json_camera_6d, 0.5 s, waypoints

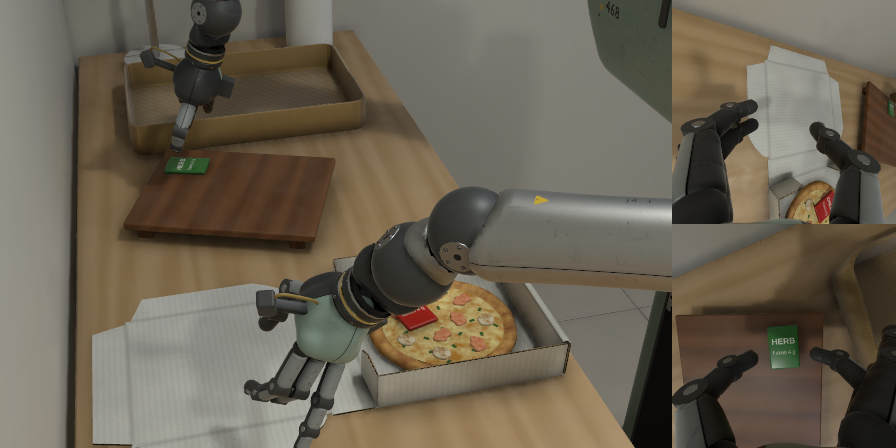R -255 -144 1466, -32 76 57, 7 -58 81, 56, tips 0 -38 134, 23 102 129, 0 36 136, -23 101 131. L -69 141 955, -60 45 66, -9 -86 50, 59, tips 0 40 145, 23 -38 146, 0 -37 146, -23 -103 129. Base. Camera 791, -1 -83 -56
{"right": {"position": [-0.255, -0.144, 1.466], "rotation": [-0.944, -0.303, -0.130, 0.073, -0.577, 0.814], "gripper": 0.056, "thumb": [0.000, -0.038, 0.134], "index": [0.023, 0.102, 0.129], "middle": [0.000, 0.036, 0.136], "ring": [-0.023, 0.101, 0.131]}, "left": {"position": [-0.069, 0.141, 0.955], "rotation": [-0.797, -0.244, -0.553, -0.085, -0.860, 0.503], "gripper": 0.059, "thumb": [0.000, 0.040, 0.145], "index": [0.023, -0.038, 0.146], "middle": [0.000, -0.037, 0.146], "ring": [-0.023, -0.103, 0.129]}, "base": [0.000, 0.000, 0.000]}

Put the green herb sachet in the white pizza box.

{"right": {"position": [-0.253, -0.102, 1.496], "rotation": [-0.944, -0.303, -0.129, 0.074, -0.576, 0.814], "gripper": 0.058, "thumb": [0.000, -0.039, 0.136], "index": [0.023, 0.102, 0.130], "middle": [0.000, 0.038, 0.139], "ring": [-0.023, 0.103, 0.129]}, "left": {"position": [-0.069, 0.141, 0.955], "rotation": [-0.797, -0.244, -0.553, -0.085, -0.860, 0.503], "gripper": 0.060, "thumb": [0.000, 0.039, 0.145], "index": [0.023, -0.038, 0.146], "middle": [0.000, -0.038, 0.146], "ring": [-0.023, -0.103, 0.129]}, "base": [0.000, 0.000, 0.000]}
